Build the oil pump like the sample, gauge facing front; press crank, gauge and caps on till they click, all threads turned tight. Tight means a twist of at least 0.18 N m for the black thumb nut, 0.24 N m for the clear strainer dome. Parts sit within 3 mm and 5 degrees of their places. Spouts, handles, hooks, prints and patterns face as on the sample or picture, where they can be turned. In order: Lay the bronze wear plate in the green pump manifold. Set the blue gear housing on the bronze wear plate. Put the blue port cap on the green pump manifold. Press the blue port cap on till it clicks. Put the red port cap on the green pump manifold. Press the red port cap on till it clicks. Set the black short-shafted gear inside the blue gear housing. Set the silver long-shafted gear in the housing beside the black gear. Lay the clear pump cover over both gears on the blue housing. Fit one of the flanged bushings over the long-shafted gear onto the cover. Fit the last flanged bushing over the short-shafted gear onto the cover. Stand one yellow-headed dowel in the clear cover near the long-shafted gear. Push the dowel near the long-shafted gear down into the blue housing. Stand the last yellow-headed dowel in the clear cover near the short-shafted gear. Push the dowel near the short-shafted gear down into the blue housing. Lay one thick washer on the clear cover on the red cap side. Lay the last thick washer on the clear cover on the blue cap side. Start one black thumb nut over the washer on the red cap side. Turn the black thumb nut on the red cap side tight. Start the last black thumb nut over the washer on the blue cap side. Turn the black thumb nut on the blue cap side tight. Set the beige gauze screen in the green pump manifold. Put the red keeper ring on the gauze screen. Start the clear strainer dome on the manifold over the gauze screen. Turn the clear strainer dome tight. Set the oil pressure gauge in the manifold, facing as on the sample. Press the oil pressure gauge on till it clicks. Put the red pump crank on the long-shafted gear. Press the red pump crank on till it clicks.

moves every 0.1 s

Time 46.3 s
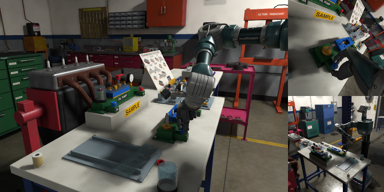C516 R538584432501600502490498600028t514526625i524567626m506569625r490542556l478541551e571502473

R501490499i500504499m500503500r500500505l501498505
R501490499501500501500m500499500r500499504l501499504e500491501
R501492499i500499500r500499507l501498504e498488497
R501495499501500501500l501498503e497487496
R501498499501500501500r500499504l501499503e497490496
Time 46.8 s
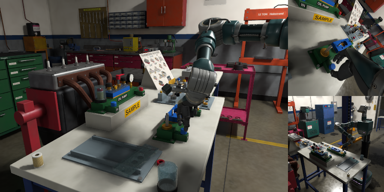C516 R538580433500600503490497599030t515524624i524569626m506569625r490541564l479538557e570497472

R501499499r500500502
hold
Rr500500501l500501501
hold
Rt500503500i500496500m500498500
Rt500505500i500494500m500496500
Rt500505500i500494500m500495500
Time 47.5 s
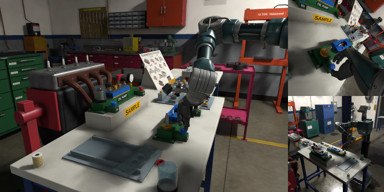C516 R538580433500600503490497599025t515527624i524566626m506567625r490540566l479539559e570496472

Rt500505500i500494500m500495500
Rt500505500i500494500m500495500
Rt500504500i500494500m500495500
Rt500505500i500494500m500495500
Rt500505500i500494500m500495500
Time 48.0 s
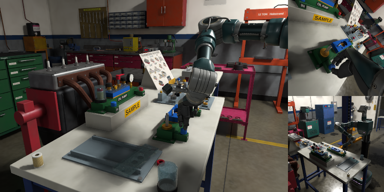C516 R538580433500600503490497599010t515534625i524557626m506560625r490540566l479539559e570496472

Rt500505500i500493500m500495500
Rt500505500m500495500
Rt500505500m500495500
R501503499m500497500
R501506499t500505498i499497499m500498499r500500499
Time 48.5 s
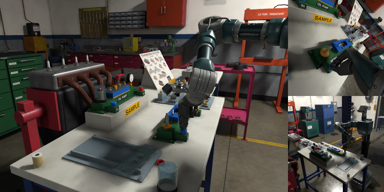C516 R538580433500600503490497599000t515540625i524551626m506553625r490540566l479539559e570496472

R501508499t501509497i498495498m500496498r500500497l500500498
R501509498i498493497
R501510498t501508498m500498499r500500497l501500497
R501510499i499494498r500500497
Rl500501498
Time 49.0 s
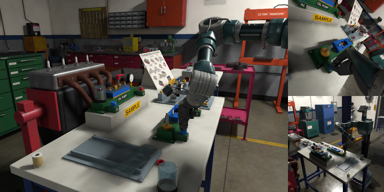C516 R538582433499600504491496599000t514541625i524549625m506551624r490540562l479539556e570497471

hold
R501506499r500501498l500501499
R501502499
R501499499
R501497499
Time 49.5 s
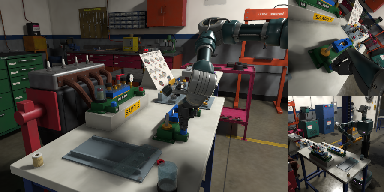C516 R538582433500600503490497599000t514541625i524547625m506551624r490541560l479540555e570497471

hold
Rt502505498i499501500m500499500
Rt502506498r500500501
Rt502507497i499500499m500498499
Rt502510497i499498499m500497499r500501500
Rt502507498i500501500m500499499
R501499499t501497499i501508501m500507500r500500502l500500502
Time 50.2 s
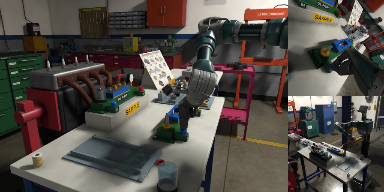C516 R538581433500600503490497599000t514542624i523548625m506551625r490542560l479540555e570497471

R501498499t501487500i501517501m500515500r499500503l500500503
Rt501483500i502519501m500516501r499501503
Ri500516499m500512501r500500502
R500500498r500500502l500500501
R500502499
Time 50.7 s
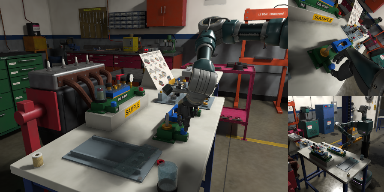C516 R538581433500600503490497599028t515525624i524568626m506569625r490541564l478540558e570496472

R500506500499500500500r500499501l500499501
R501508501498500499500r500499501
R501508501498500499500
R500506500498500500500l501500501
R500504499r500500501l501500501
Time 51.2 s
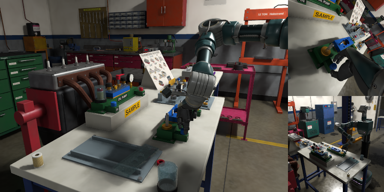C516 R538584433501600500490500600030t515524624i524569626m506569625r490540565l478539559e571498473

hold
hold
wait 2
Rt500504500i500494500m500495500
hold
Rt500504500i500494500m500495500
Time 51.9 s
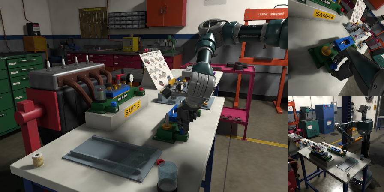C516 R538585433500600500490500600022t515527624i524564626m506565625r490541566l479539560e571499473

Rt500504500i500494500m500495500
Ri500494500m500495500
Rt500499500i500499499m500497499
Rt500504499i499497499r500500499
Rt501509498i499495498m500497498r500500497l500500498
Rt501512497i499493498m500495498
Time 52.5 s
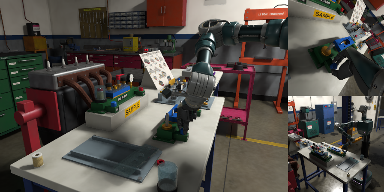C516 R538585433500600500490500600018t515529624i524562626m506562625r490541565l479539559e571499473

Rr500500497l501500497
Rt501511497i499492498m500494498r500500497
R500498499l501501498
R500497498r500500497l500500498
Rl500500498
hold
